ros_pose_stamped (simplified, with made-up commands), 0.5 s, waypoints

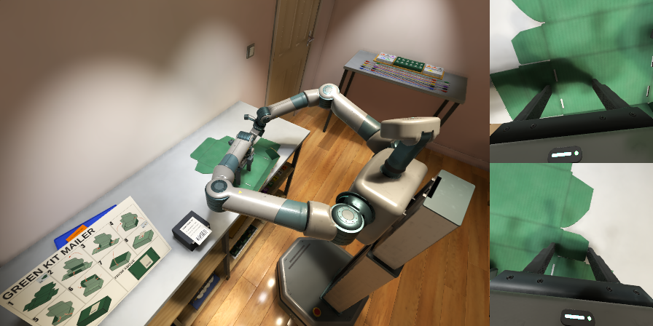R 764 -43 878, 29 11 -95, 36 -93 0, 81. L 609 152 875, -2 -1 -100, 27 -96 0, 104. Base. Camera 53 751 1845, 46 -50 -73, -71 -71 4
right_pose: {position: {x: 0.7641, y: -0.0429, z: 0.8783}, orientation: {x: -0.971, y: -0.179, z: -0.153, w: 0.029}}
right_gripper: {position: 0.0807}
left_pose: {position: {x: 0.6092, y: 0.1520, z: 0.8748}, orientation: {x: 0.991, y: 0.136, z: -0.008, w: 0.002}}
left_gripper: {position: 0.1035}
base: {forward: 0.0000, left: 0.0000, turn_left: 0.000}

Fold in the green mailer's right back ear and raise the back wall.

right_pose: {position: {x: 0.7567, y: -0.0083, z: 0.9275}, orientation: {x: -0.975, y: -0.114, z: -0.172, w: 0.079}}
right_gripper: {position: 0.0778}
left_pose: {position: {x: 0.6070, y: 0.1535, z: 0.8621}, orientation: {x: 0.992, y: 0.126, z: -0.017, w: 0.002}}
left_gripper: {position: 0.1038}
base: {forward: 0.0000, left: 0.0000, turn_left: -0.001}
